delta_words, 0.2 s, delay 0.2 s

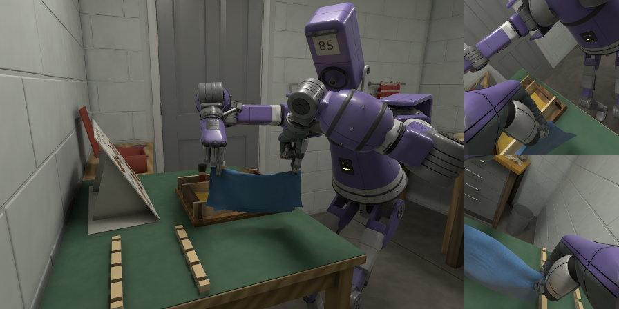R -36 220 732, 0 100 0, 8 0 -100, 0, tips 15 41 123, 17 54 124, 7 45 63, -10 43 56. L 171 220 748, 0 100 1, 8 1 -100, 0, tips 16 -41 123, 16 -54 124, 6 -45 63, -10 -43 56. Base. Camera 395, 0 23 97, 100 -1 0

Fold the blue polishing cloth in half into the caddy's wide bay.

R right 1 down 46 near 23 cw 1t503522490i504478489m500500501r500499500 L right 1 down 46 near 26 tipnear 1 cw 1t503477489i505523488m500500500r500500500 B500500500
